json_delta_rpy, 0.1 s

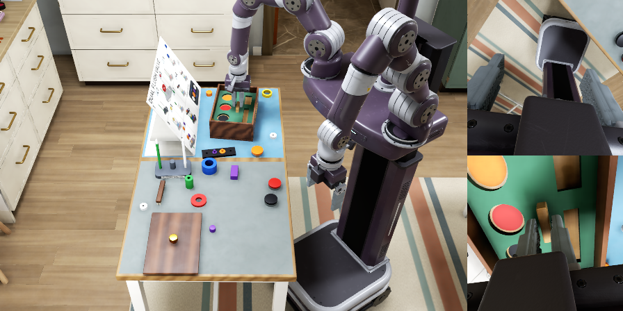R 197 -485 914, -1 0 -100, -77 64 1, 17. L 352 192 1117, -1 0 -100, 0 -100 0, 94. Base. Camera 1059 844 2190, -38 -60 -70, -84 54 0

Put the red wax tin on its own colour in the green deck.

{"right": {"position": {"x": 1.6, "y": 9.1, "z": 19.1}, "rotation": {"roll": 0.0, "pitch": 0.1, "yaw": 0.5}, "grip": 0.61}}
